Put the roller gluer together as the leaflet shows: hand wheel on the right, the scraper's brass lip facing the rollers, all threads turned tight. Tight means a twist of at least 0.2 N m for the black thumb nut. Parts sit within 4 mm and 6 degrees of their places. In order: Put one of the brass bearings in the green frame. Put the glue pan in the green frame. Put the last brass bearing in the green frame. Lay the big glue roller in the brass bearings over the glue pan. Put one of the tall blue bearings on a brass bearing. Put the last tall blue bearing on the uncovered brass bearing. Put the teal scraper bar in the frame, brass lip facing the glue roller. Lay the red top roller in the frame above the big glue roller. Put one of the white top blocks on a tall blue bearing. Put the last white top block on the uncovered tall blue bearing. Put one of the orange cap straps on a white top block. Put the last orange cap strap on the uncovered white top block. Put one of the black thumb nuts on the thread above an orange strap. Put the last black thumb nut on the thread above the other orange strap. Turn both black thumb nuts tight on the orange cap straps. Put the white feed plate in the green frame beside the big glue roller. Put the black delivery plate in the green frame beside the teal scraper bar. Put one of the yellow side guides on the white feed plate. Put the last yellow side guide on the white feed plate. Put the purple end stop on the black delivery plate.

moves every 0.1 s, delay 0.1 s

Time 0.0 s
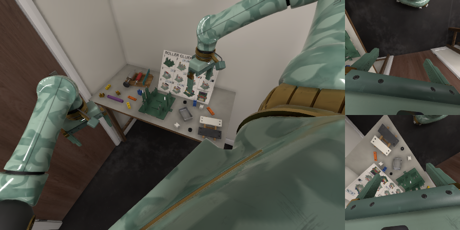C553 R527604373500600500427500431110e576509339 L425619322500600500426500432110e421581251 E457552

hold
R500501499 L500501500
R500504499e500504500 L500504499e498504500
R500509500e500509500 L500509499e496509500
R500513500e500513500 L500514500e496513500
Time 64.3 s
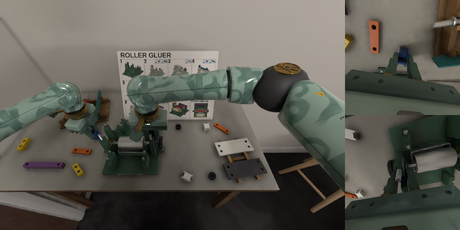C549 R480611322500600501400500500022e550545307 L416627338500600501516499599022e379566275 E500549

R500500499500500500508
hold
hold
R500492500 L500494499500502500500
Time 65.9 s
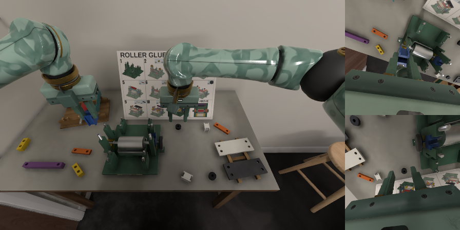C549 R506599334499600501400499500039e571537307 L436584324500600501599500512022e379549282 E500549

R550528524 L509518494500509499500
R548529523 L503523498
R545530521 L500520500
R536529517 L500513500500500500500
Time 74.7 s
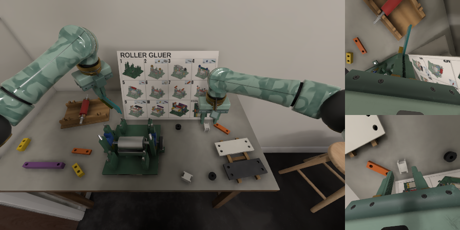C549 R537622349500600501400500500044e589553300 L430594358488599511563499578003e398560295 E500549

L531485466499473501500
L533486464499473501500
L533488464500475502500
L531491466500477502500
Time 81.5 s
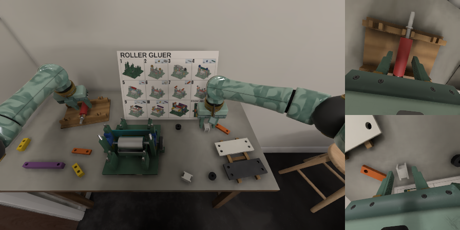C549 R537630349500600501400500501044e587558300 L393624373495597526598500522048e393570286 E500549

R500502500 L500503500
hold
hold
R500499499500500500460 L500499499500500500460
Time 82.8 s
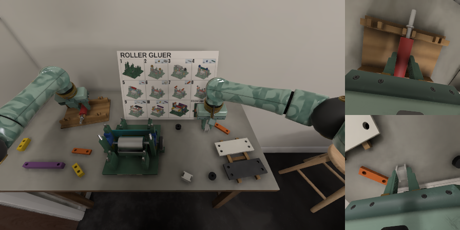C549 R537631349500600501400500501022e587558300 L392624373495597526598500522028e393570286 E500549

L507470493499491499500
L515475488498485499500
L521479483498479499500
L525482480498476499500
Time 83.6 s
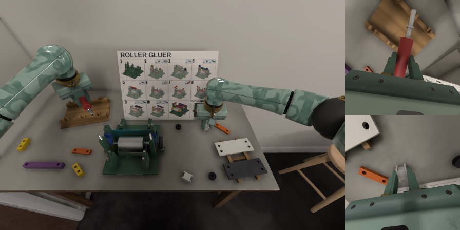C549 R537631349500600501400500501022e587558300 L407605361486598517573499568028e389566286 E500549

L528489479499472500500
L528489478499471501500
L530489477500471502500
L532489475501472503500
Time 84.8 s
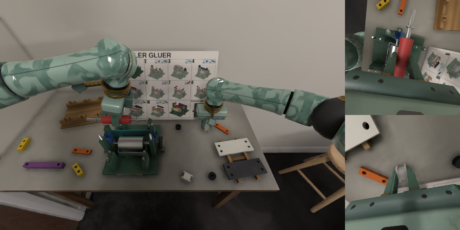C549 R536631349500600501400500501022e587559300 L454593326474597501500499600028e401544300 E500549

L510524492
L504523497
L501518499
L500509499
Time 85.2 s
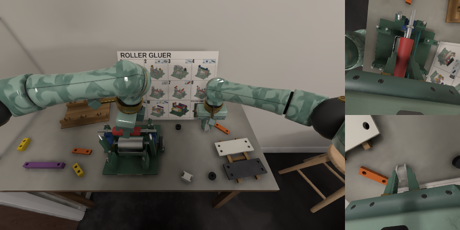C549 R537631349500600501400500501022e587559300 L460603322474596500500499600028e405550301 E500549

L500502499
hold
hold
L500502500
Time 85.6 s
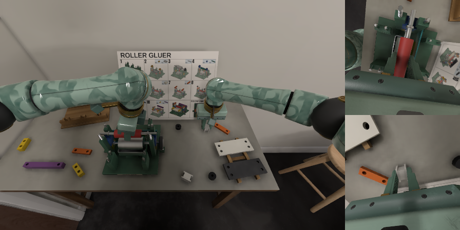C549 R537631349500600501400500501022e587559300 L460606322474597501500499600028e405552300 E500549

L500506500
L500507499
L500507499
L500507499
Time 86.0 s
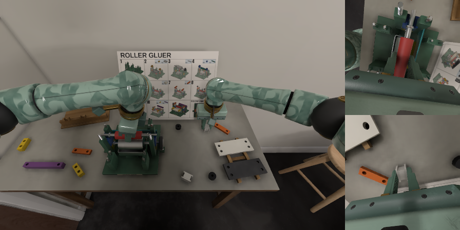C549 R537631349500600501400500501022e587559300 L460608322474597501500499600028e405554300 E500549

L500506500e501509499
L500504500
L500502499
L500500499
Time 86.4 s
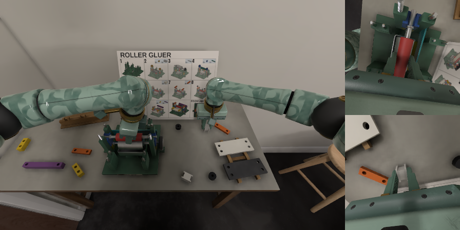C549 R537631349500600501400500501022e587558300 L459611322474597501500499600028e405557299 E500549

hold
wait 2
L500500500499500500510
hold
hold
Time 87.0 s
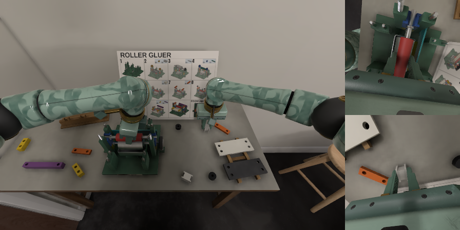C549 R537631349500600501400500501022e587558300 L459611322474597500500500600030e405558299 E500549

L500499499
R500493499 L500492499
R499483499 L500480499501500500500
R490472496 L497473498502497499500
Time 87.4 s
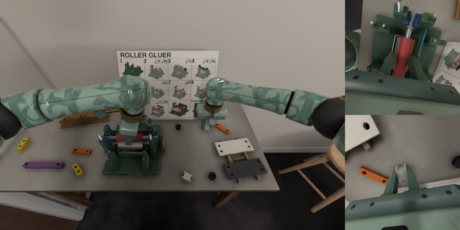C549 R536630349500600501400500500022e588558300 L459610322474597500500500600038e405556299 E500549

R477466489 L491474495503491498500
R466464483 L479476490504482497500
R458464479 L464478484506470495500e459481477
R454464477 L455480481507462493500e449485465
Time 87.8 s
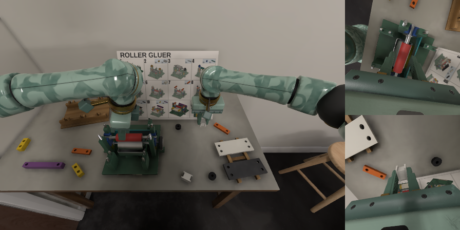C549 R527616344500600502400500501022e585550302 L455599320477597501486495599038e398546298 E500549

R452466476 L452484479507459493500
R452467476 L452487479506458493500
R452468477 L453489479505457492500
R452469476 L451491478503458493500
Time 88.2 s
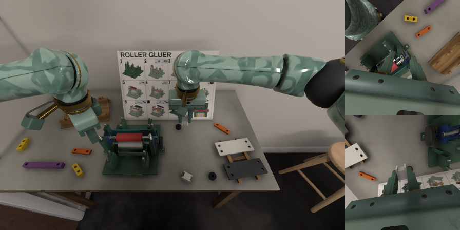C549 R507601334501600502400501500022e573540306 L435591311487599501432491572038e376540280 E500549

R453472476 L450493478502460493500
R458478479 L455495481501466494500
R466487483 L464498485500475496500
R478501490 L478500490500485498500
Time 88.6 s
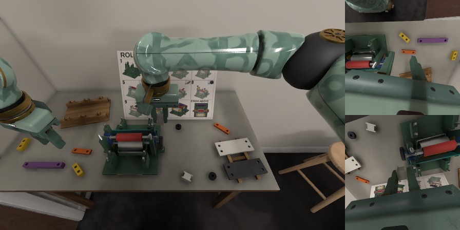C549 R486589324501600501400501500022e557530308 L414588303499600501402498521038e362538253 E500549

R491515496 L491500496
R498522499e499519501
R500521499 L501499500
R500514499
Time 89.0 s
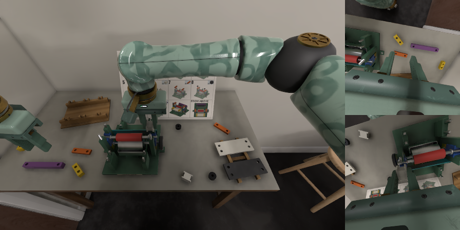C549 R480594322500600501400500500022e551534308 L407589300501600501400500507038e360538245 E500549

R500506499
R500501500
hold
hold
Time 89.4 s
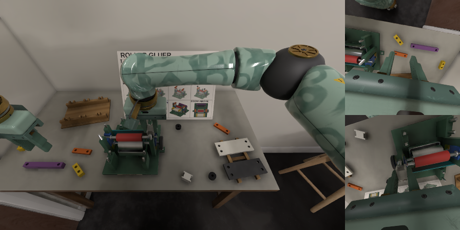C549 R480598322500600501400500500022e551537308 L408589300500600501400500508038e360538245 E500549

R501501500
R501504500
R500506499
R500508499
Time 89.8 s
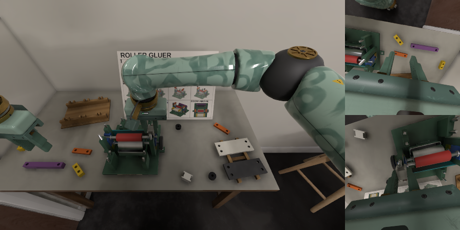C549 R480600322500600501400500500022e551537308 L408589300500600501400500508038e360538245 E500549

R500510499
R501512499
R501515499
R500513499
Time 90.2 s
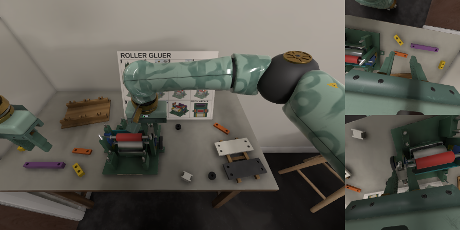C549 R480604322500600502400500500022e550539308 L408589300500600501400500508038e360538246 E500549

R500504499
R500501499
hold
hold
hold
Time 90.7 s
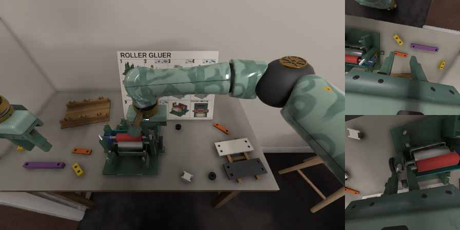C549 R480606322500600501400500500022e550542308 L408589300500600501400500508038e360538245 E500549

R500500499500500500510
hold
R501498500 L503500499500501500500
R501486500 L519503499500507500500
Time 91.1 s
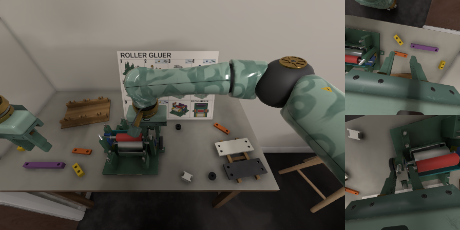C549 R480606322500600501400500500032e550542308 L408589300500600501400500508038e360538245 E500549

R501474500 L538506498500515500500
R505471502500498500500 L552509497500523500500
R512474504500495500500 L558512496500528500500
R524486508500492500500 L560514496500531500500
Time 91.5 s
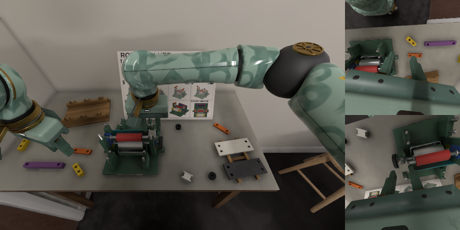C549 R482596323500600502400500498032e552536308 L426592299500600501406500534038e364539257 E500549

R537499513500490500500 L560514496500532500503
R547510517500487500500 L560514497500534499500
R553517519500484500505e546523496 L560516497500536499500
R555521519500482500500 L560517496500536500500
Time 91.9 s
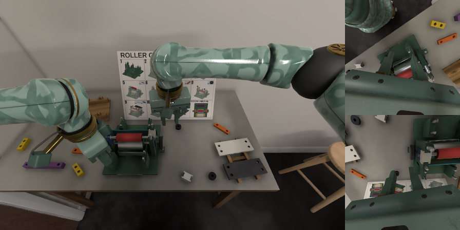C549 R499596329500600502402500480034e566536308 L452599298500600500435500576041e378544282 E500549

R555522519500482499504 L560517496500536500503
R554522518500482499500 L559518496500536499500
R554523519500481500500 L558519496500535499500e558528522
R554524519500482500500 L558520497501533499500e559530515
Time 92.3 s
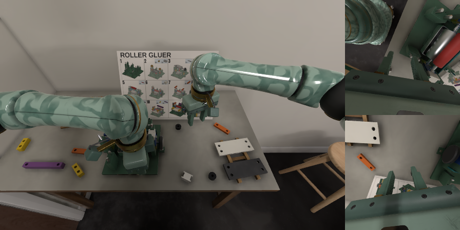C549 R523606337499600501411500454041e585547303 L478607296499600500484500599044e403553299 E500549

R554524519500483499500 L558521498501532499500e558529508
R551524518500484499500 L555522497500529499500e554528501
R546524516500486500500 L549523497500525499500e548526496
R533522511501490500500 L535522498501519499500e534523493
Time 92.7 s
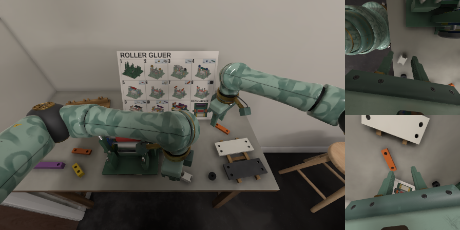C549 R547617346499600501426500433041e597555295 L502616294500600499529501596044e428566303 E500549

R519519506501493499500 L521518499501513499500e520519492
R508510503 L509510500
hold
L500501500500500500500
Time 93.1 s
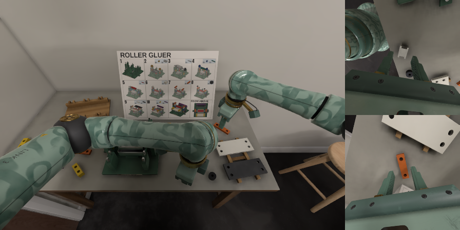C549 R555624348500600501432501427041e600560292 L511623294500600500544500590044e439573301 E500549

hold
hold
R498506499 L499499500
R498513499 L499501501501501500500
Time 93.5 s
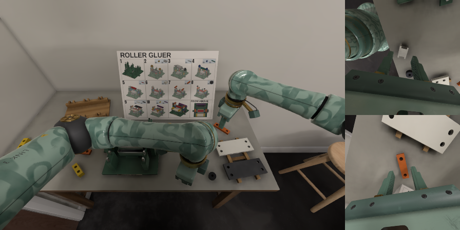C549 R554624348500600501432501427041e600560292 L511623294500600500544500590044e439573301 E500549

R499516499500500501500 L499512501
R500515499 L499521500
R500510500 L500519499
R500506500 L500512499
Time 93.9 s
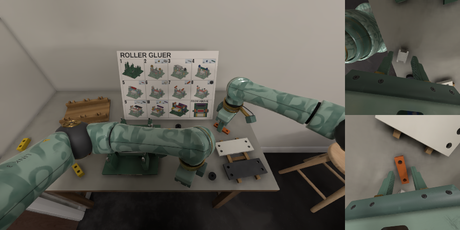C549 R554631348499600501432500427041e599563292 L510629294500600501545500589044e439576299 E500549

R500503499 L500506500
L500504500
R500500500
hold
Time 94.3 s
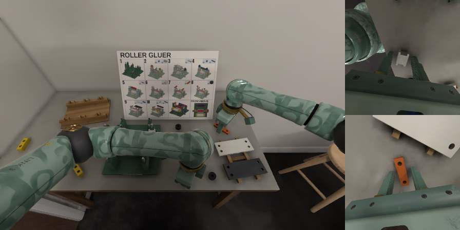C549 R554632348499600501432500427041e599564292 L511632294500600501545500589044e439579297 E500549

hold
R500499499500500500460 L499499499500500500460
L499499499500500500460
L500500500500500500460
hold
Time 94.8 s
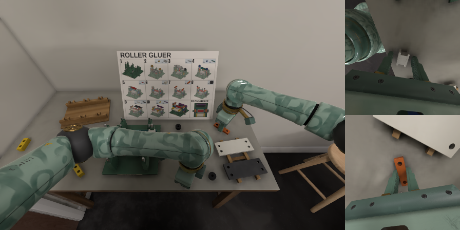C549 R554632348499600501432500427019e599564292 L510632294500600501545499589044e438579297 E500549

hold
L500499499500500500478
hold
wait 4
L498486500500497500500
